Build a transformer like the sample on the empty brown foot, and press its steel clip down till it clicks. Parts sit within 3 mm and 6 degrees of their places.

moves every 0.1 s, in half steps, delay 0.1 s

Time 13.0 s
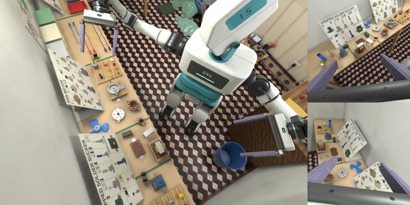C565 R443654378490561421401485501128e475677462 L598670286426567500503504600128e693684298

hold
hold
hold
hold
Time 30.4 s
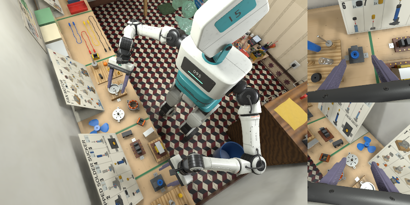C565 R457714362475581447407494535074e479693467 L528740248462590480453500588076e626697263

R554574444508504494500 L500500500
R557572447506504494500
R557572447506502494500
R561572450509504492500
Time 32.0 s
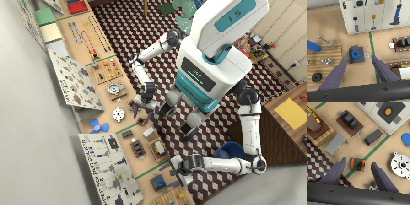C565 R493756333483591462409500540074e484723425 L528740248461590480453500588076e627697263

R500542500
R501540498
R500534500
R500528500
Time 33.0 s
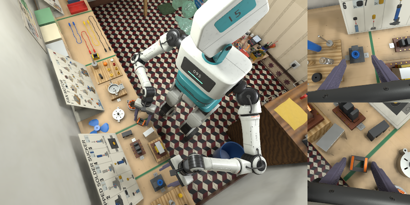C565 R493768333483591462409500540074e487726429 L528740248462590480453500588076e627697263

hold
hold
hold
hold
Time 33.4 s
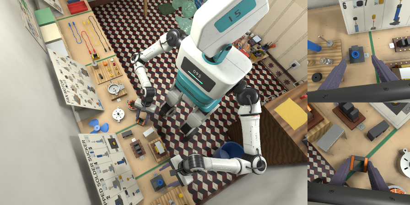C565 R493768333483591462409500540049e487726429 L528740248462590480453500588076e627697263

hold
R499474497
R494448494500496500500
R483440480500482500500
R471446465500470500500
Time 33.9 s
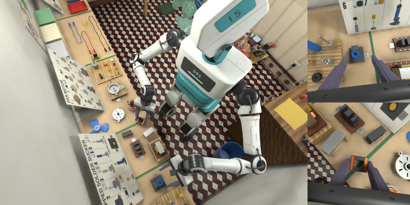C565 R492760332484591461407500537049e485724427 L528740248462590480453500588076e627697263

R464454457500464500500
R466464451500462500500
R469480441498464499500
R473492434498464499500
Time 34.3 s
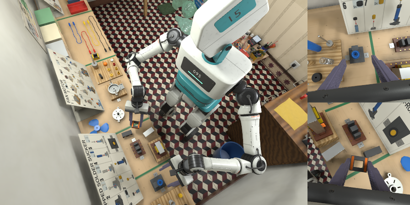C565 R485752323494591459401500514049e478716420 L528740248462590480453500588076e627697263

R485498430499464502500
R497500427499464502500
R509498427497462501500
R520496427497462501500
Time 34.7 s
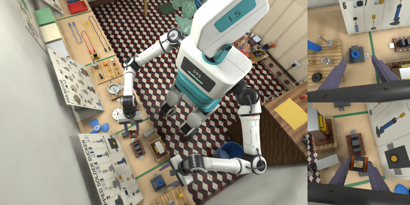C565 R482751305508591459402500482049e477711407 L528740248462590480453500588076e627697263

R529496432500464500500e523482423
R533498437500468500500
R524516458497478501500
R511532478497488501500
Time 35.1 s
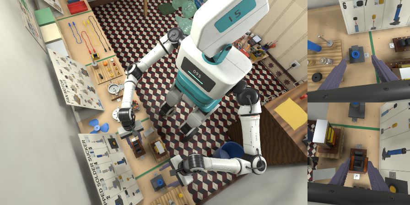C565 R488751291518591463410501457049e482707390 L528740248462590480453500588076e627697263

R504526495
R503508499
hold
hold
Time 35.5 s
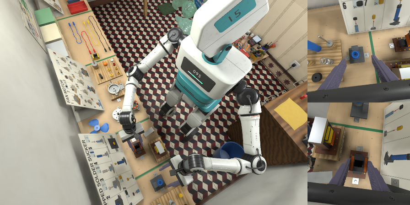C565 R489755289519591463411500454049e484707388 L528740248462590480453500588076e627697263

R500504500500498500500
R501508498
R501508498
R500508500
R500510500
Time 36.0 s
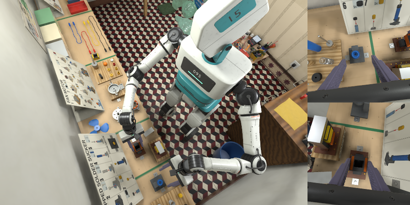C565 R489757289520591463412500453049e484708388 L528740248462590480453500588076e627697263

R500510500
hold
hold
hold
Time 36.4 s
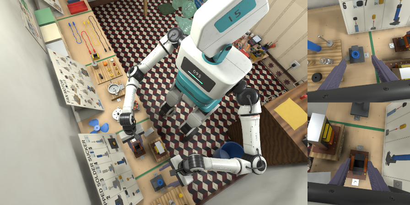C565 R489759289520591463412500453049e484708388 L528740248462590480453500588076e627697263

R499510502
R499520502
R500522500
R500516500
R500508500
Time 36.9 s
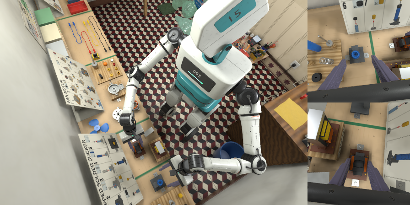C565 R489762289520591463412500453049e485710388 L528740248462590480453500588076e627697263

hold
hold
R500502500502500501511
hold
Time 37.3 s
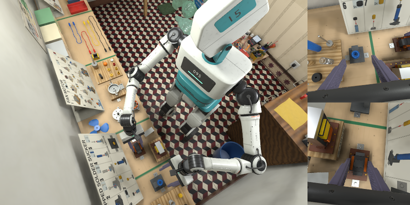C565 R489763289519591463412500453049e485710389 L528740248461590480453500588076e627697263

hold
hold
hold
hold
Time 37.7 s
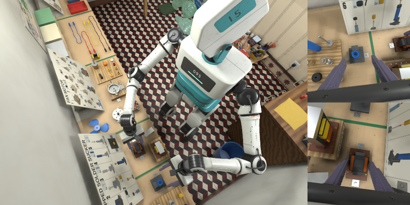C565 R489763289519591464412500453060e485710388 L528740248462590480453500588076e627697263

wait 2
R498474499 L509490490
R497446501 L522476478
R496420507500508500500 L533464469
R493404515500518500500 L538462466
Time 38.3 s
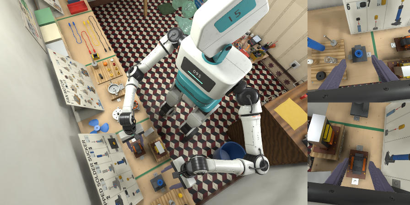C565 R489755289519591463411500454060e484707388 L531737245461590480453500588076e629695263

R491398522498522499500 L533466471
R486400531499522497500e477476518 L521478480
R475416551501524498500e475484530 L509488490
R466438571502526501500
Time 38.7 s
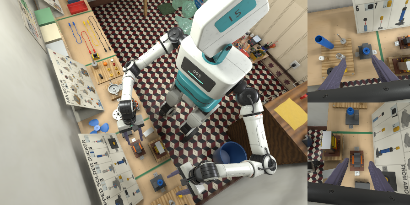C565 R487735294513591460405500468060e478702392 L537731239461590480453500588076e634691262

R461466588500524500500 L500500500
R459486598501522498500
R456498601501522498500
R456502601501522498500
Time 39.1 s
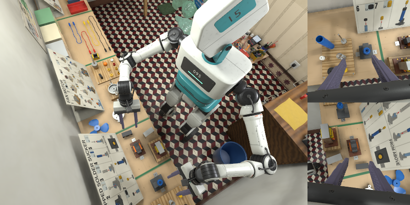C565 R479726313505590457401499486060e472702407 L537730239461590480453500588076e635691262

R456504601503520499500
R454504601503520499500e500504595
R453502598501522498500
R455502599501522498497
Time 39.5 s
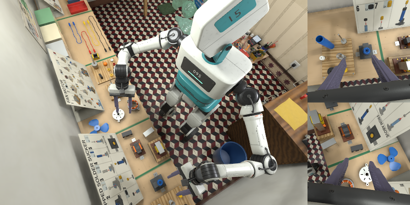C565 R469726335498590457400500503060e470703429 L537730239461590480453500588076e635691262

R452502600502520501500
R452502600502520501496
R453502598500522500500
R450502600500522500500
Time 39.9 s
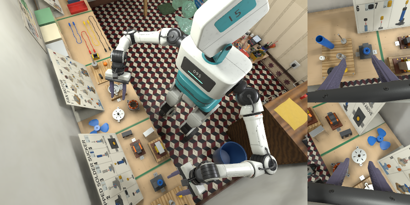C565 R457726360491590458402500521056e474698453 L537730239461590480453500588076e635691262

R450500600501522498500
R452500596501520498500
R459500579502516501500
R469498561502512501500e538338544
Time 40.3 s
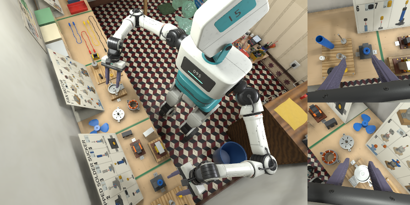C565 R446727381485590460407501537056e482681476 L537730239461590480453500588076e635691262

R472498554500512500500e539356523
R464498566499516502500e542398514
R453498586499520502500e546428515
R447500596500522500500e545446517
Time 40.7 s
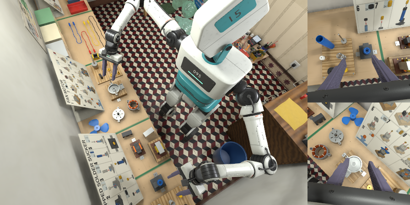C565 R439726395479590462412500547056e491652483 L537730239461590480453500588076e635691262

R447500598500522500500
R447500598500520500500
R447500598500520500500
R445500596502522501500
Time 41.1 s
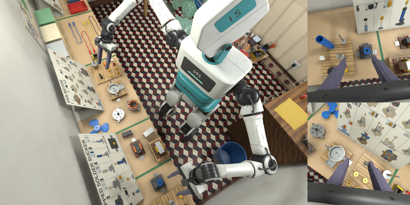C565 R427726417474590465421501561056e500643486 L537730239461590480453500588076e635691262

R445500596502522501500
R445502596502522501500
R443502595502522501500
R443506595500522500500
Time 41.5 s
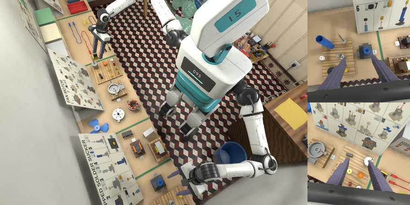C565 R415726439468590470432500573056e502643488 L537730239461590480453500588076e635691262

R444516593499524502500
R448536586501526503500
R457562572502526501500
R467582555502526501500
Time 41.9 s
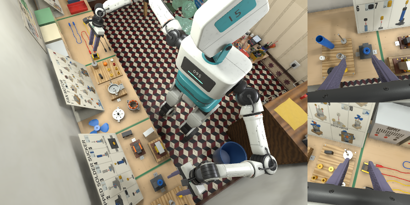C565 R403732459463589476447501585056e500648488 L537730239461590480453500588076e635691262

R477596539502524501500
R486592525501520503500
R491572514501516503500
R496544507502510501500
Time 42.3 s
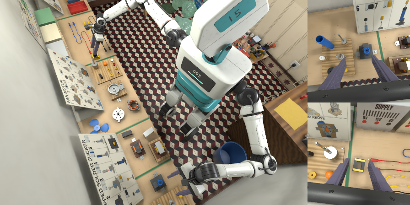C565 R399750466459589482460501592056e493656486 L537730239462590480453500588076e635691262

hold
R500502500
hold
hold
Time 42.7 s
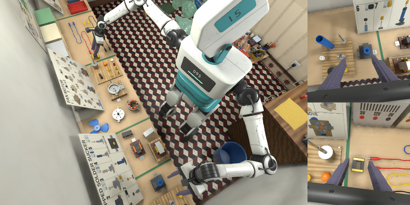C565 R398755467458590484464500593056e492659485 L537730239462590480453500588076e635691262

R494516498
R487532496
R489542496
R496542499
R500536500
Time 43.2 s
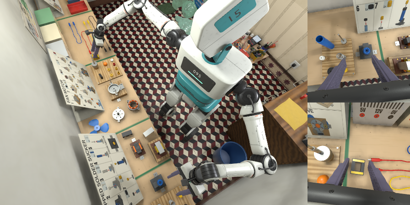C565 R396761467459590484464500593056e489664484 L537730239462590480453500588076e635691262

R500528500
R500516500
hold
hold
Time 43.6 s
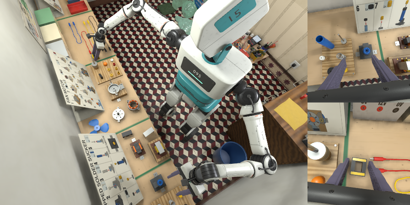C565 R396767466459590484464500593056e488667483 L537730239462590480453500588076e635691262

R500498500500500500475
hold
hold
hold
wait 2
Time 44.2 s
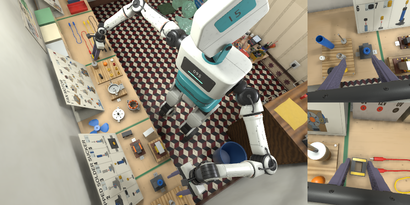C565 R396767466458590484464500593042e488667483 L537730239462590480453500588076e635691262

hold
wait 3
Re503506505
hold
hold
